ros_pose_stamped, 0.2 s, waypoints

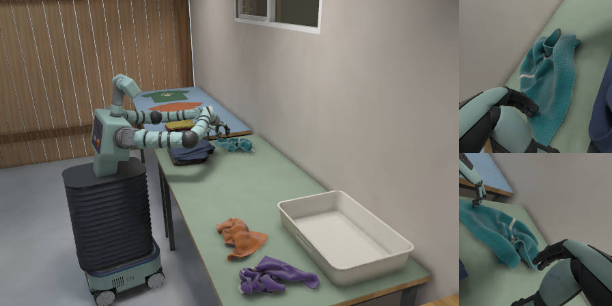R 676 -173 139, 5 1 -100, 98 17 6, 59, tips 13 4 105, 18 75 105, 4 75 105. L 738 78 34, 4 -3 -100, -86 51 -5, 59, tips 12 -4 104, 18 -75 105, 3 -75 105. Base. Camera -311 -2133 939, 43 82 -38, 88 -48 -3
right_pose: {position: {x: 0.6759, y: -0.1733, z: 0.1391}, orientation: {x: 0.642, y: 0.766, z: 0.021, w: 0.018}}
right_gripper: {position: 0.0589}
right_thumb: {thumb_x: 0.0126, thumb_y: 0.0037, thumb_z: 0.1048}
right_index: {index_x: 0.0175, index_y: 0.0751, index_z: 0.1050}
right_middle: {middle_x: 0.0036, middle_y: 0.0753, middle_z: 0.1053}
left_pose: {position: {x: 0.7385, y: 0.0782, z: 0.0341}, orientation: {x: -0.493, y: 0.870, z: -0.021, w: 0.011}}
left_gripper: {position: 0.0588}
left_thumb: {thumb_x: 0.0124, thumb_y: -0.0036, thumb_z: 0.1045}
left_index: {index_x: 0.0181, index_y: -0.0752, index_z: 0.1050}
left_middle: {middle_x: 0.0034, middle_y: -0.0750, middle_z: 0.1050}
base: {forward: 0.0000, left: 0.0000, turn_left: 0.000}

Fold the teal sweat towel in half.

right_pose: {position: {x: 0.6977, y: -0.1663, z: 0.1226}, orientation: {x: 0.655, y: 0.755, z: 0.030, w: 0.025}}
right_gripper: {position: 0.0595}
right_thumb: {thumb_x: 0.0127, thumb_y: 0.0031, thumb_z: 0.1047}
right_index: {index_x: 0.0175, index_y: 0.0750, index_z: 0.1046}
right_middle: {middle_x: 0.0037, middle_y: 0.0756, middle_z: 0.1053}
left_pose: {position: {x: 0.7394, y: 0.0785, z: 0.0344}, orientation: {x: -0.493, y: 0.870, z: -0.021, w: 0.011}}
left_gripper: {position: 0.0587}
left_thumb: {thumb_x: 0.0124, thumb_y: -0.0039, thumb_z: 0.1047}
left_index: {index_x: 0.0180, index_y: -0.0753, index_z: 0.1050}
left_middle: {middle_x: 0.0035, middle_y: -0.0750, middle_z: 0.1050}
